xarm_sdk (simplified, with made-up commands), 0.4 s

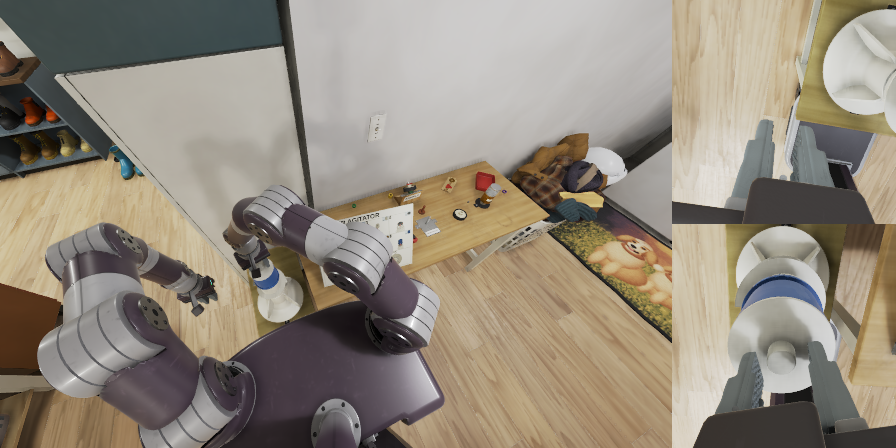R 421 103 204, 1 1 -100, 25 -97 0, 38. L 401 302 139, 1 0 -100, 0 -100 0, 18. Base. Camera 11 -24 949, 53 -21 -82, -37 -93 0
right.set_servo_cartesian([420.9, 102.6, 203.5, -179.8, -0.9, 14.7])
right.set_gripper_position(342)
left.set_servo_cartesian([401.1, 302.0, 139.4, 179.9, -0.6, 0.2])
left.set_gripper_position(167)
base.move(0.0, 0.0, 0.0)

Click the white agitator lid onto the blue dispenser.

right.set_servo_cartesian([413.6, 96.4, 259.1, -179.8, -0.8, 14.7])
left.set_servo_cartesian([401.0, 301.8, 139.4, 179.9, -0.6, 0.2])
base.move(0.0, -0.1, 0.0)
